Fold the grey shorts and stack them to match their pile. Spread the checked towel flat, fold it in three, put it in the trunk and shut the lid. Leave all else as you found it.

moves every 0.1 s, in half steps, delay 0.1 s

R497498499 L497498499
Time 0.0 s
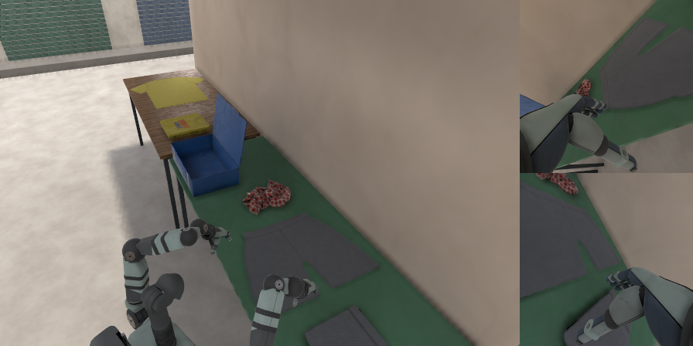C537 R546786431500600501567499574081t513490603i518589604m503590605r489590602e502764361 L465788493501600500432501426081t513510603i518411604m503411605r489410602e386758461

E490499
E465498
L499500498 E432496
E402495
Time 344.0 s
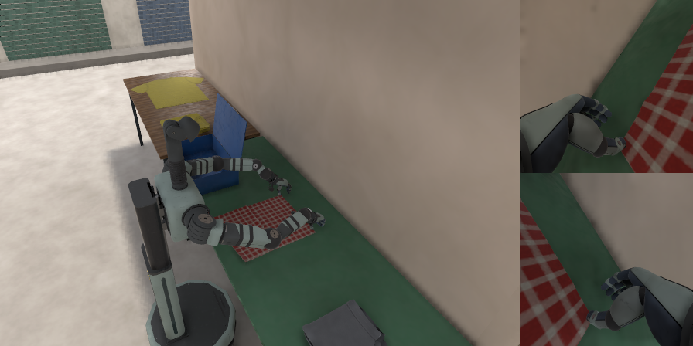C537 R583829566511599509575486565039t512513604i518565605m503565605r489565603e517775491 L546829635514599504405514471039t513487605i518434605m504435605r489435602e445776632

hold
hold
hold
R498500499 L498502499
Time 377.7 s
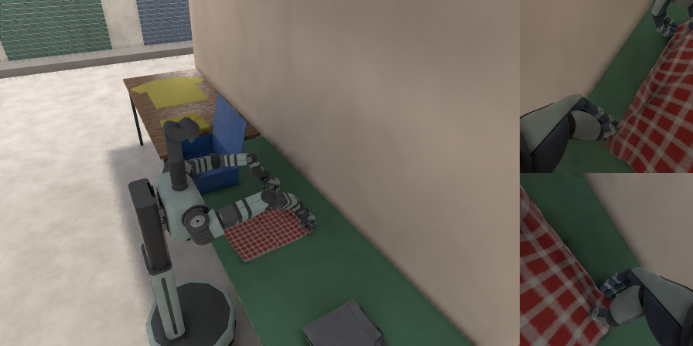C537 R569832567492600494581510557029t513520604i518561605m503561605r489560602e513739514 L530817620504600502405505468000t512465605i518459605m504460605r489461602e442774635

R504498493501504498500m500499500
hold
R499498497
hold
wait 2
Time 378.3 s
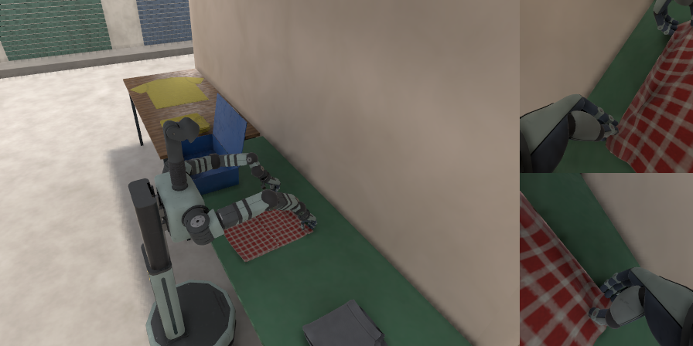C537 R570832567493600495583509556030t513518604i517561605m503560605r489561602e513739513 L530817620504600502405505468000t512465605i518459605m504460605r489461602e442774635

hold
R498498499
Ri499500500
hold
R498500499
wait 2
L499494497
Rt500499500i501500500m500501500r500501500 L500488496501500498500
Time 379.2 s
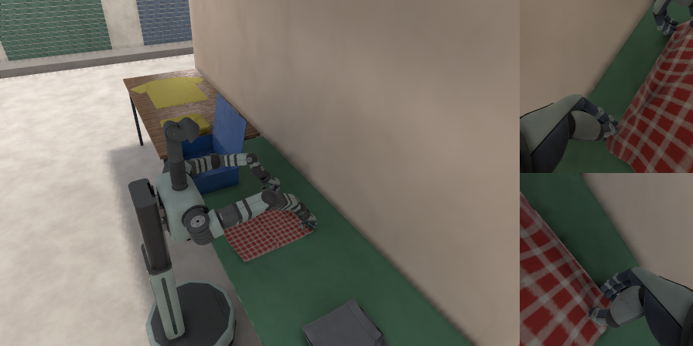C537 R570832567493600495583509556030t513518604i517561605m503560605r489561602e513739513 L530817620504600502405505468000t512465605i518459605m504460605r489461602e442774635

R496498498499500502500 L502482492501502498500
Ri501501500m500502500 L501478489501502498500e506484501
R497498501498500504500t500499500i500501500 L501474489502502496500e504480504
R497498501498500504500t500499500r500501500 L501476489502502496500e505480503
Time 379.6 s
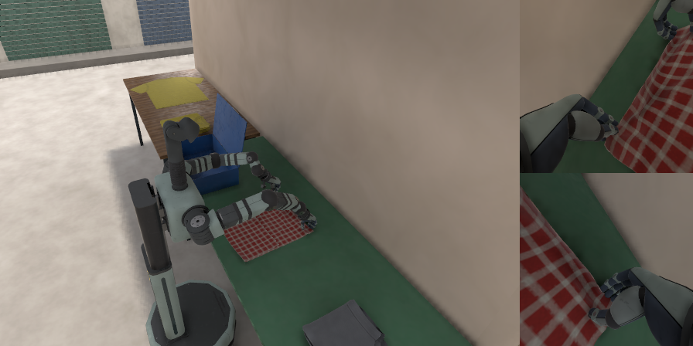C537 R570832567491599494583510555031t513518604i518561605m503561605r489562602e513740514 L531813619506600502405506469000t512465605i518459605m504460605r489461602e443771636

R498498499498500504500 L503476490499502497500
R498496499t500499500i500501500 L503476490501504498500
R496498498499500502500 L502480492
L499486493
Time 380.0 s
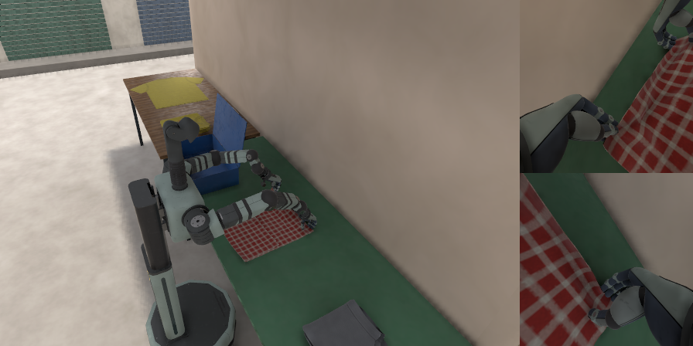C537 R570832567489599493582513555033t512517604i518562605m503562605r489563602e513740515 L532808617508600503405508471000t512465605i518459605m504460605r489461602e444768636

R498498499 L500492496e504490500
L499496497
hold
hold
